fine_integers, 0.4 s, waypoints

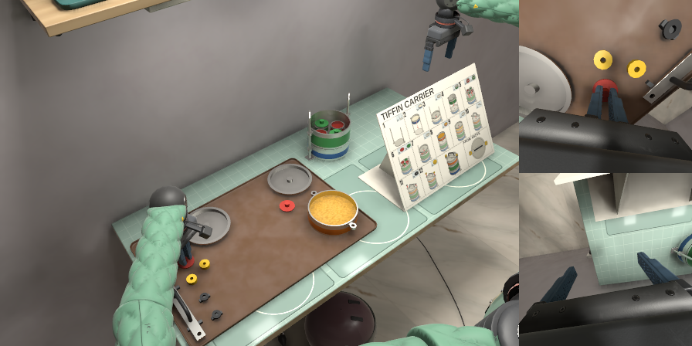R 732 -519 241, 0 0 -100, 1 100 0, 110. L 776 466 28, 0 0 -100, -34 94 0, 12. Base. Camera 65 690 946, 61 -42 -67, -62 -78 -8
73205,-51869,24091,-114,-31379,0,11000,77581,46621,2800,-5445,30925,70,1214,0,0,0

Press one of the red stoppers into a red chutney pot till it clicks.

73194,-51798,24138,-114,-31380,11,11000,78277,41229,7443,-6077,30811,74,0,1,-2,1
